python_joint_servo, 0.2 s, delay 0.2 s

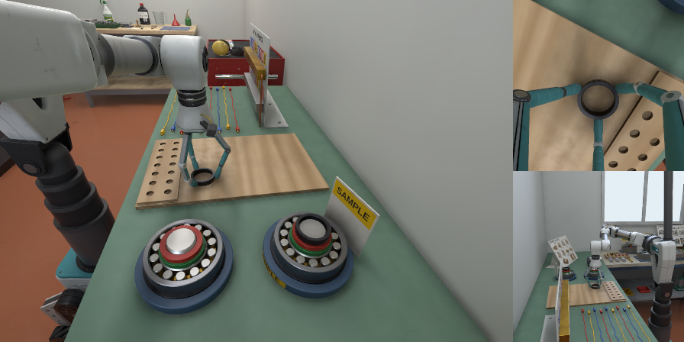R joints 110 43 -107 131 94 -78 -97, 466 -101 874, 0 0 -100, -100 -7 0, 59, tips 0 -36 199, 31 18 199, -31 18 199. Torso joints 284. Base. Camera 577 -606 1270, 5 80 -60, 100 -4 3
arm.servo_j([1.917, 0.744, -1.863, 2.291, 1.633, -1.361, -1.694])
arm.gripper.move(0.059)
arm.move_thumb(0.000, -0.036, 0.199)
arm.move_index(0.031, 0.018, 0.199)
arm.move_middle(-0.031, 0.018, 0.199)
torso.move(0.284)
base.move(0.000, 0.000, 0.000)

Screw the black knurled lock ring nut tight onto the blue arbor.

arm.servo_j([1.933, 0.744, -1.854, 2.289, 1.655, -1.368, -1.698])
arm.gripper.move(0.043)
arm.move_thumb(0.000, -0.021, 0.196)
arm.move_index(0.011, 0.006, 0.194)
arm.move_middle(-0.011, 0.007, 0.194)
